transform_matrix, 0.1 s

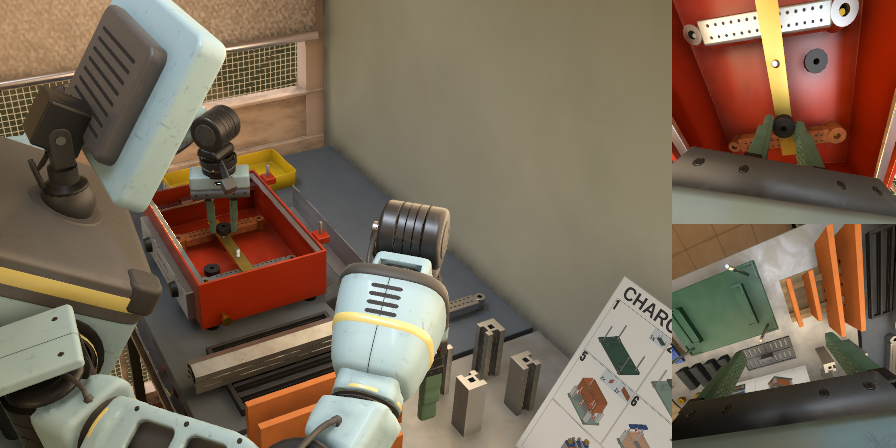R 477 -318 242, 0 0 -100, 0 100 0, 110. L 420 361 82, 0 0 -100, -96 27 0, 29. Base. Camera 107 -1007 943, 32 79 -53, 93 -37 0
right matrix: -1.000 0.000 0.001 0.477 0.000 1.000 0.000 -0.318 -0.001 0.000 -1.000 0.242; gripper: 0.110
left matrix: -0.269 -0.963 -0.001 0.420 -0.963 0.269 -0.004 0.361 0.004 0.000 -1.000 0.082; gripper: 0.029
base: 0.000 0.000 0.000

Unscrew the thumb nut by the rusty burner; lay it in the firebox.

left matrix: 0.042 -0.999 0.001 0.420 -0.999 -0.042 -0.004 0.362 0.004 0.000 -1.000 0.082; gripper: 0.001
base: 0.000 0.000 0.001
